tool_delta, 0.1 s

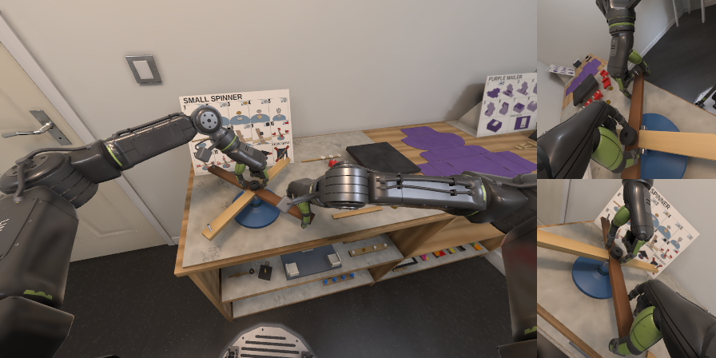R 79 412 302, -1 100 1, -33 -1 94, 50, tips 15 2 125, 15 91 126, 6 44 74, -10 40 66, -21 39 60. L -46 390 383, 0 100 -1, -100 0 5, 25, tips 16 -19 124, 15 -74 125, 7 -44 65, -10 -41 58, -22 -41 52. Base. Head 3 44. Camera 512, 0 69 72, 100 0 0

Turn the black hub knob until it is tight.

R500500500500500500499t500499499i500500499m500500500r500500500l500500500 L500499499500500457503t500502500i500497500m499500506r500501506l501502505 B500500500
